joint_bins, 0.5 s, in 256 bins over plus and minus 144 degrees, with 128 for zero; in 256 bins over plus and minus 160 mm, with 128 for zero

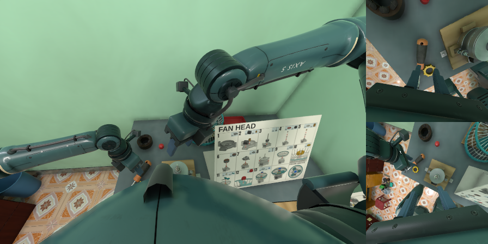R joints 111 35 -96 135 -78 65 -111, 282 -28 1080, 3 30 -95, 52 -82 -25, 52. L joints 63 50 -90 122 72 -77 29, 324 149 870, -9 -12 -99, -68 -72 15, 31. Torso joints 445. Base. Head -8 48. Camera 107 -11 1371, 66 -9 -74, -14 -99 0

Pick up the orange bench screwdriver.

128 128 128 128 128 128 128 121 126 126 125 127 119 126 137 93 128 128 128 128 128 128
